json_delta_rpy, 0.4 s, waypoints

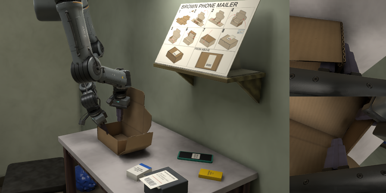R 252 58 114, 0 18 -98, -88 47 9, 0. L 173 85 34, 35 23 -91, -37 93 9, 16. Base. Camera 140 -1406 616, 16 95 -25, 99 -16 0

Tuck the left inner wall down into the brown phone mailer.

{"right": {"position": {"x": -16.0, "y": 41.2, "z": -19.3}, "rotation": {"roll": 0.4, "pitch": -0.1, "yaw": -0.3}}, "left": {"position": {"x": -0.4, "y": 0.0, "z": -0.6}, "rotation": {"roll": 0.6, "pitch": 0.5, "yaw": -0.1}, "grip": 0.15}}
